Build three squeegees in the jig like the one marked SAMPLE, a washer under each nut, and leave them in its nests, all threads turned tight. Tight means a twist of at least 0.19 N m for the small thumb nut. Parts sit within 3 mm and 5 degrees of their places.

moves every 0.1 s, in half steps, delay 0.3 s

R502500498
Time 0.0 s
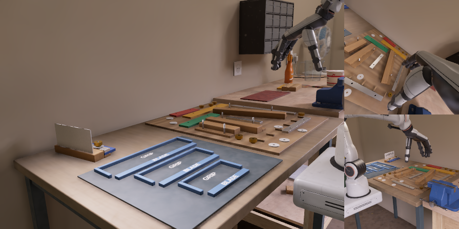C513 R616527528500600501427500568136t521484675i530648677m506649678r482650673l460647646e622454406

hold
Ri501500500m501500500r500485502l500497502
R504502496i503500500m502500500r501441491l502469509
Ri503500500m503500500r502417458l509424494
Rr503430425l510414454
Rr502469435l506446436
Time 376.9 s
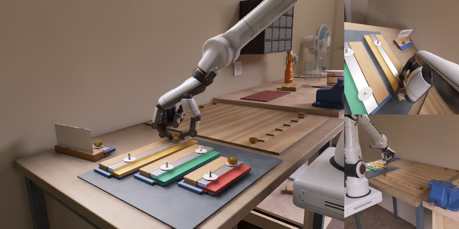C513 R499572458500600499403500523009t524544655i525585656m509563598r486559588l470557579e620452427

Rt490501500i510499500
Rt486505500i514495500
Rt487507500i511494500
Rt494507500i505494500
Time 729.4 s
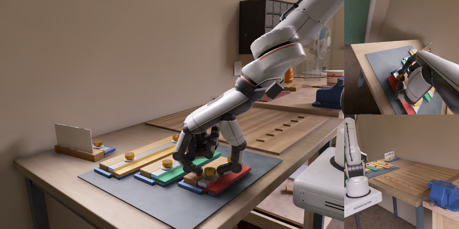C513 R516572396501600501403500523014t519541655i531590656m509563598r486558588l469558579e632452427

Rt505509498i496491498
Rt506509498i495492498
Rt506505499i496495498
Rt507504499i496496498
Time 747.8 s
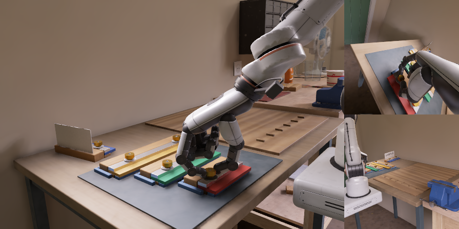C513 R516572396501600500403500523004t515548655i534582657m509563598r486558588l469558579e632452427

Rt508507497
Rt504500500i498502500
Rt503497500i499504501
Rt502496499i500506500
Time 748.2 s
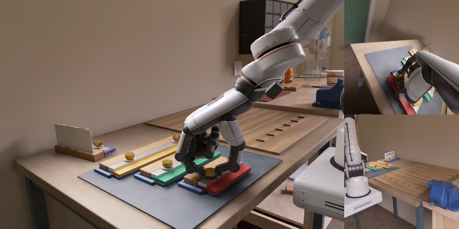C513 R516572396501600500403500523008t522545655i526585656m509563598r486558588l469558579e632452427

Rt499497499i503504500
Rt492500500i508501500
Rt487503500i512497500
Rt486506500i512494500
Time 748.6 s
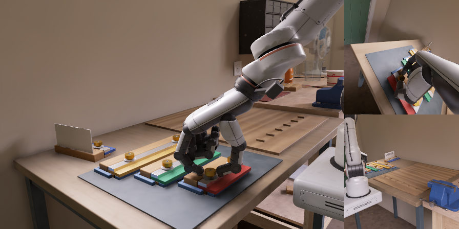C513 R516572396501600500403500523014t524541655i526590656m509563598r486558588l469558579e632452427

Rt492506500i507494500
Rt499507500i500493499
Rt505509499i496492498
Rt506509498i495491497
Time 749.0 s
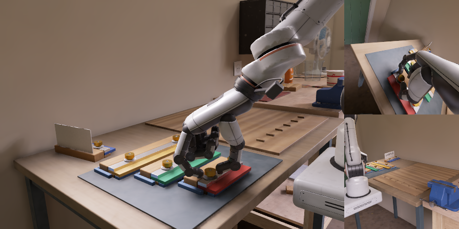C513 R516572396501600501403500523007t509546655i541585657m509563598r486558588l469558579e632452427

Rt506506499i496495498
Rt507504498
Rt508504498i495496498
Rt509504497i495497497
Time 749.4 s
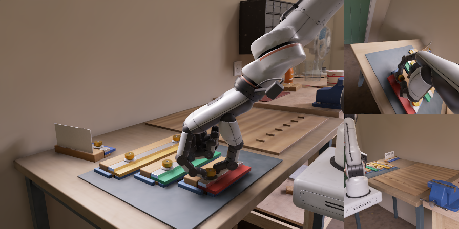C513 R516572396501600501403500523000t511550655i538580656m509563598r486558588l469558579e632452427

Rt510504497i494497497
Rt510505497i494496497
Rt510506497i495495497
Rt509507497i496495497
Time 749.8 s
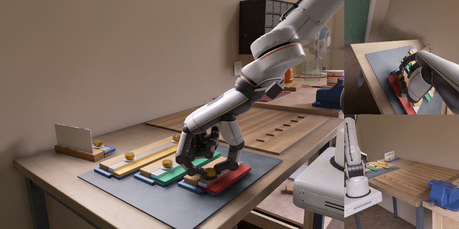C513 R516572396501600501403500523005t516547655i533583656m509563598r486558588l469558579e632452427

hold
Rt503498500i498503500
Rt502495500i500506500
Rt500495500
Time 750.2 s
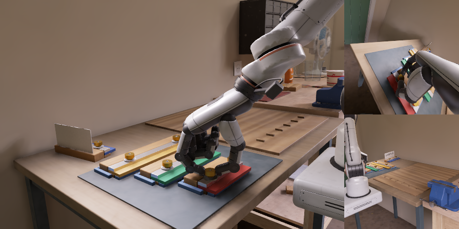C513 R516572396501600500403500523008t523545655i526585656m509563598r486558588l469558579e632452427

Rt495498499i506502500
R504504498t489502500i511498500
Rt486505500i513495500
Rt489506500i509494500
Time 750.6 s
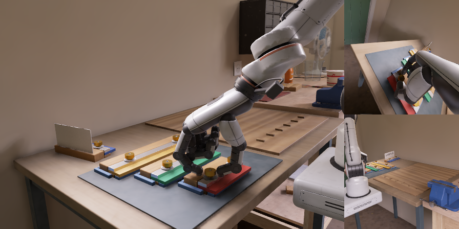C513 R516572396501600501403500523015t523540655i527590656m509563598r486558588l469558579e632452427

Rt496507499i503494499
Rt503508499i497492499
Rt506509498i495491497
Rt507506499i496494498
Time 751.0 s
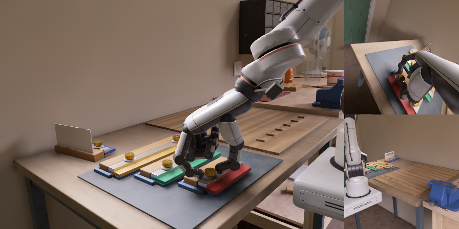C513 R516572396501600501403500523005t509547655i540584656m509563598r486558588l469558579e632452427

Ri496495498
Rt508504499i496496498
Rt508504498i495496497
Rt509504497i494496497
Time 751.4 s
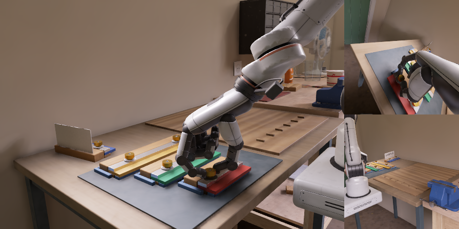C513 R516572396501600501403500523001t511550655i537581656m509563598r486558588l469558579e632452427

Rt510505497i494496497
Rt510505497i495495497
Rt509506497i496495497
Rt508507497i497494497
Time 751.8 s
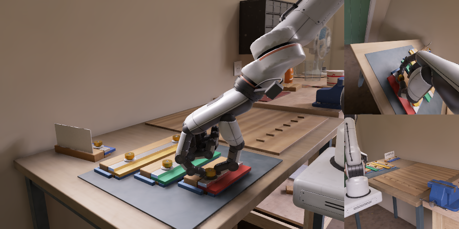C513 R516572396501600500403500523006t517546655i531584657m509563598r486558588l469558579e632452427

Rt503499500i497502500
Rt501496500i499505500
Rt500495500i500506500
Rt497497500i504504500
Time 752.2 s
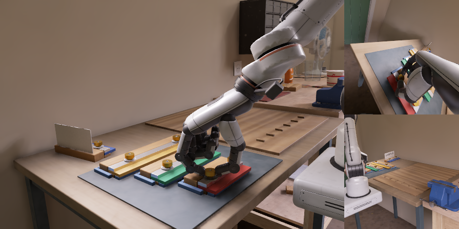C513 R516572396501600500403500523008t524545655i526585656m509563598r486558588l469558579e632452427

Rt491500500i509500500
Rt487504500i513496500
Rt487506500i511494500
Rt494506500i506494500
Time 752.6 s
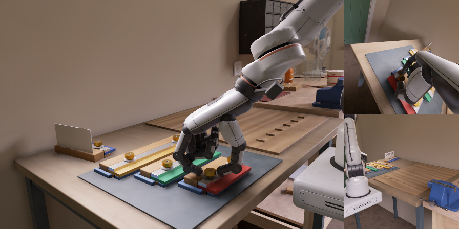C513 R516572396501600501403500523015t522540655i528591656m509563598r486558588l469558579e632452427

Rt501508499i499493499
Rt505509498i495491498
Rt507507498
Ri496495498
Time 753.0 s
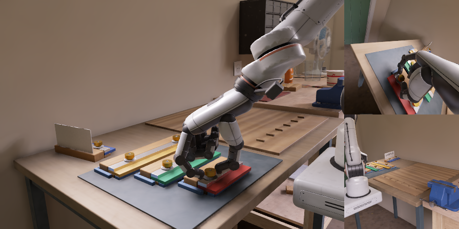C513 R516572396501600501403500523004t510548655i540583656m509563598r486558588l469558579e632452427

Rt507504498
Rt507504498i495496497
Rt508504498i495497497
Rt509504497i494497497
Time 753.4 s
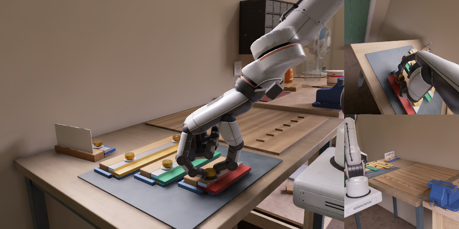C513 R516572396501600501403500523001t513549655i537581657m509563598r486558588l469558579e632452427

Rt509505497i494496497
Rt509506497i495495497
Ri496495497
Rt504499500i497502500
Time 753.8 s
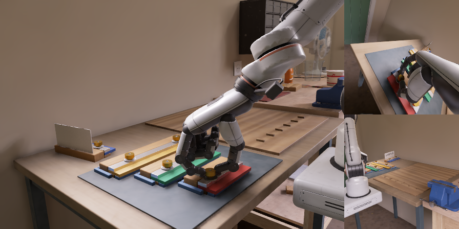C513 R516572396501600501403501523006t519546655i530584656m509563598r486558588l469558579e632452427

Rt502497500i499504500
Rt502495499i500506500
Rt499496499i502504500
Rt493499500i506501500
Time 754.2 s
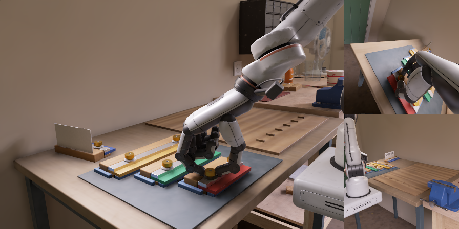C513 R516572396501600500403500523010t524544655i525586656m509563598r486558588l469558579e632452427

Rt488503500i512497500
Rt486506500i513495500
Rt491506500i509494500
Rt498507500i502494499
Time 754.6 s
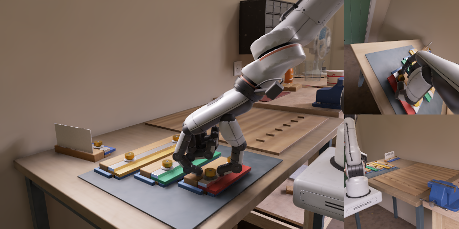C513 R516572396501600501403500523014t518541655i532589656m509563598r486558588l469558579e632452427

Rt504509499i496492498
Rt506509498i494491497
Rt506505498i496494498
Rt506504498i496496498
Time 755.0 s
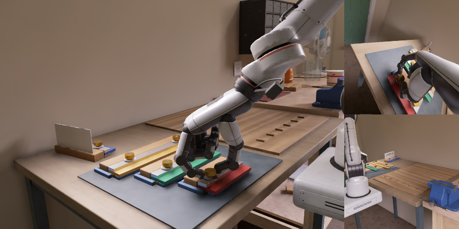C513 R516572396501600501403500523001t510550655i539581656m509563598r486558588l469558579e632452427

Rt507504498
Rt508504498i495497498
Rt509504498i495497498
Rt510504497i494497497
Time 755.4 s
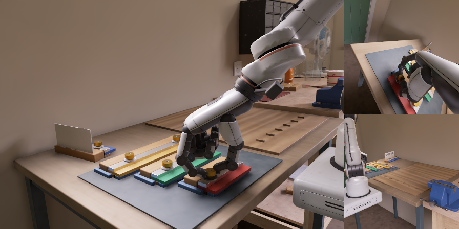C513 R516572396501600501403500523002t513549655i536581656m509563598r486558588l469558579e632452427

Rt509505497i494496497
Rt508506497
Rt507507497i497495498
Rt503498500i498503501
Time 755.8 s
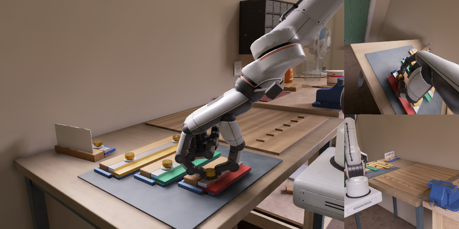C513 R516572396501600500403500523007t520546655i529584656m509563598r486558588l469558579e632452427

Rt502496500i499506501
Rt500496500
Rt496498500i505503500
Rt490501500i510499500
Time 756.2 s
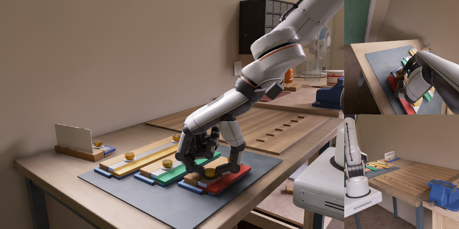C513 R516572396500600500403500523011t524543655i525587657m509563598r486558588l469558579e632452427

Rt486504500i513496500
Rt488505500i511495500
Rt495506500i504494499
Rt502508499i498492498
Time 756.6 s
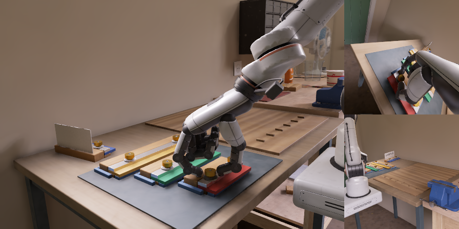C513 R516572396501600501403500523012t515542655i536588657m509563598r486558588l469558579e632452427

Rt506510498i495491497
Rt507507499i496493498
Ri496496498
Rt507504498
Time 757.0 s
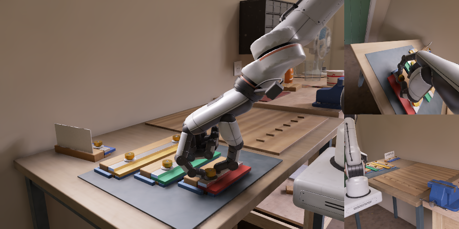C513 R516572396501600501403500523000t511550655i538580656m509563598r486558588l469558579e632452427

Rt507503497i495497497
Rt509504497i495497497
Rt509504497i494497497
Rt510505498i495496498
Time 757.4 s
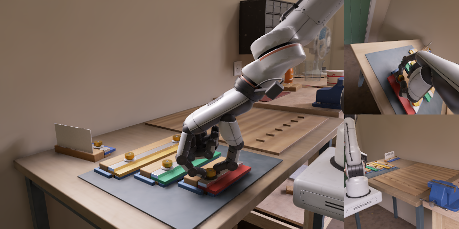C513 R516572396501600501403500523002t514549655i536581656m509563598r486558588l469558579e632452427

R504502496t509506497i495496497
Rt508507497i496495498
Rt504499499i497502500
Rt502496500i499504501
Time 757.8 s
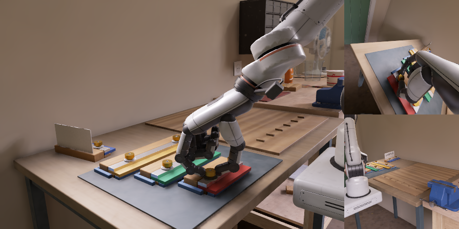C513 R516572396501600501403500523007t521545655i528584656m509563598r486558588l469558579e632452427

Rt501495500i500506500
Rt498497500i503504500
Rt492500500i508501500
Rt487503500i512497500
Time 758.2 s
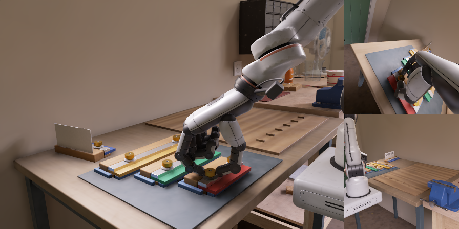C513 R516572396500600500403500523013t524542655i525588657m509563598r486558588l469558579e632452427

Rt486506500i512494500
Rt492506500i507494500
Rt500508499i501493499
Rt505509498i496492497
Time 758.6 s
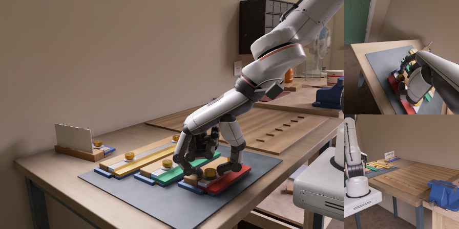C513 R516572396501600501403500523010t511543655i538587657m509563598r486558588l469558579e632452427

Rt507509498i495492497
Rt506505499i496495498
Rt506504499i496496498
Rt507503498i495496498
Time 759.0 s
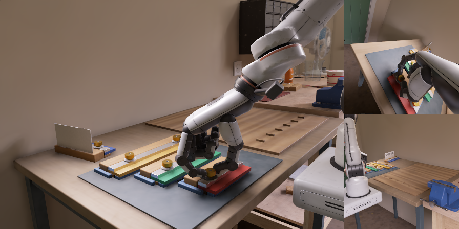C513 R516572396501600501403500523000t511551655i538580656m509563598r486558588l469558579e632452427

Rt508503498i495497498
Rt509504497i494497497
Rt510505497i495497497
Rt510505497i495496497
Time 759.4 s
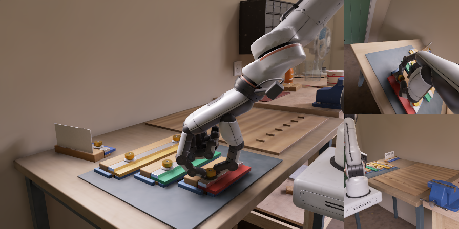C513 R516572396501600501403500523003t514548655i534582657m509563598r486558588l469558579e632452427

Rt509506497i496495497
Ri497495498
Rt503498500i498503500
Rt502495500i500506500
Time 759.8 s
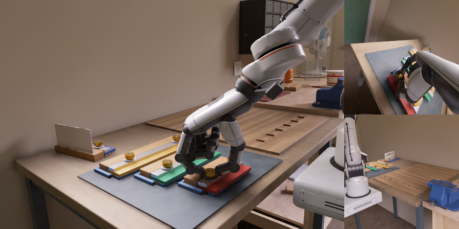C513 R516572396501600501403500523007t522545655i527585656m509563598r486558588l469558579e632452427

Rt500496500i501505500
Rt494498500i506503501
Rt488502500i511498500
Rt486505500i513495500
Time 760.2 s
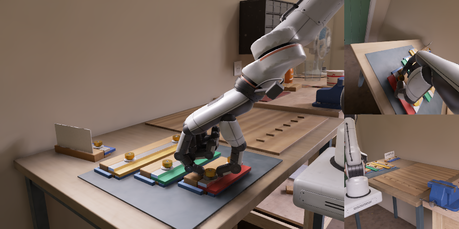C513 R516572396500600500403500523014t525541655i526590656m509563598r486558588l469558579e632452427

Rt490506500i509494500
Rt497507499i503494499
Rt503508499i497492498
Rt506509498i495491497
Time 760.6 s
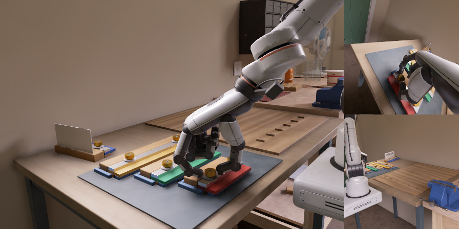C513 R516572396501600501403500523008t510545655i540586657m509563598r486558588l469558579e632452427

Rt506506499i496494498
Rt506505498i496496498
Rt507504498i496496498
Rt508504498i495497498
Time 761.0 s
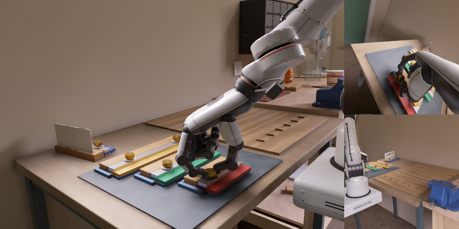C513 R516572396501600501403500523000t512550655i538580656m509563598r486558588l469558579e632452427

Rt509504498i495497498
Rt509504497i494497497
Rt510505497i495496497
Rt509506497i495495497
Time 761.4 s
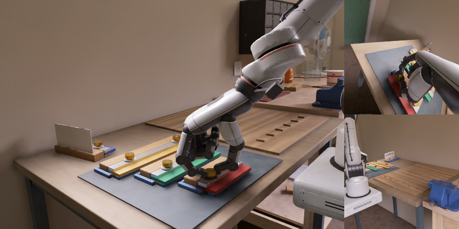C513 R516572396501600501403500523004t515547655i533583657m509563598r486558588l469558579e632452427

Rt508507498
Rt504499500i498502500
Rt502496500i499505501
Rt501496499i500506500
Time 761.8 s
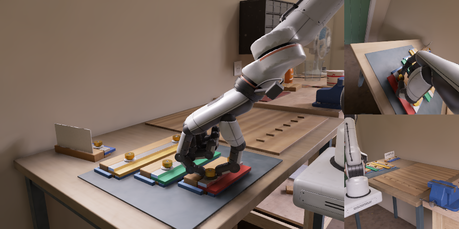C513 R516572396501600500403500523008t523545655i526585656m509563598r486558588l469558579e632452427

Rt497497500i503503500
Rt491500500i509500500
Rt487504500i513496500
Rt487506500i512494500
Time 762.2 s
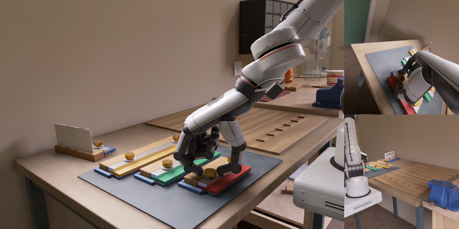C513 R516572396501600501403500523015t524541655i526590656m509563598r486558588l469558579e632452427

Rt494507499i506494499
Rt501508499i499493499
Rt506509499i495491498
Rt507507499i495493498
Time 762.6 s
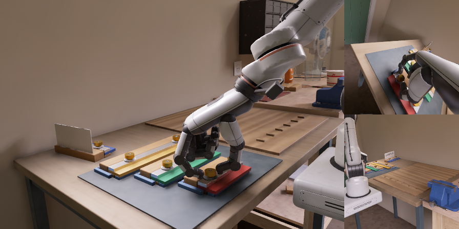C513 R516572396501600501403500523007t509546655i541585656m509563598r486558588l469558579e632452427

hold
Rt506505498i496496497
Rt507504498i495496497
Rt509504497i495497497
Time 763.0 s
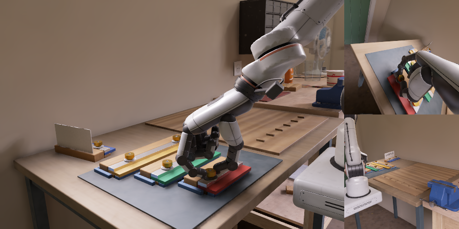C513 R516572396501600501403500523001t512550655i538581656m509563598r486558588l469558579e632452427

Rt510504497i494497497
Rt510505497i494496497
Rt510506497i495495497
Ri496494497
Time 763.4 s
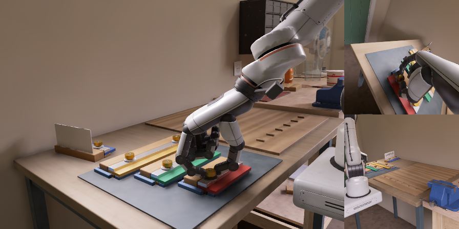C513 R516572396501600501403500523005t516547655i533583656m509563598r486558588l469558579e632452427

Rt504499500i497501500
Rt503497500i499503500
Rt502495500i500506500
Rt500497500i502504500
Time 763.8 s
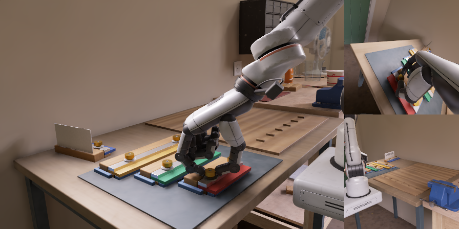C513 R516572396501600500403500523008t523545655i525585656m509563598r486558588l469558579e632452427

Rt493499500i507502500
Rt488503500i512497500
Rt486506500i513495500
Rt491506500i508494500
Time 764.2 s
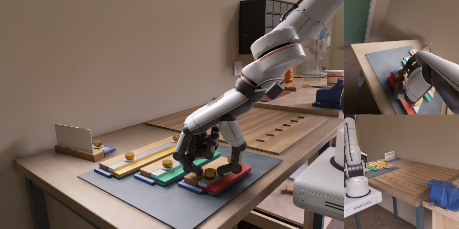C513 R516572396501600501403500523015t522540655i528590656m509563598r486558588l469558579e632452427

Rt498507499i502493499
Rt504508498i496492498
Rt506509498i495491498
Rt506506499i495494498
